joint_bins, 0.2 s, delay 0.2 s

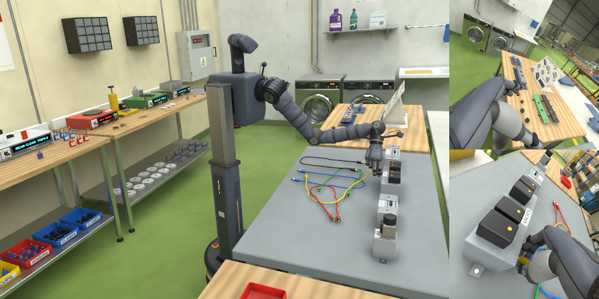R joints 27 24 65 73 -53 -102 83, 221 -713 54, 1 -3 -100, -95 -31 0, 9, tips 13 34 124, 23 58 126, 5 59 125, -10 43 56, -22 42 51. L joints 47 25 -42 140 18 -90 114, 479 6 386, 38 -81 -44, -91 -42 -2, 96, tips 15 12 123, 21 -106 124, 4 -106 125, -13 -107 122, -28 -104 102. Torso joints 791. Base. Camera -1369 -1367 778, 64 69 -33, 71 -70 -8

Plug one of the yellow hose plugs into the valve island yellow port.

128 129 128 126 128 129 129 0 129 127 128 128 128 128 128 128 128 128 128 128 128 128 128 128 128 128 128 128 128 128 255 128 128 128 128 128 128 128 128 128 128 128 128 128 128 128 128 128 128 128
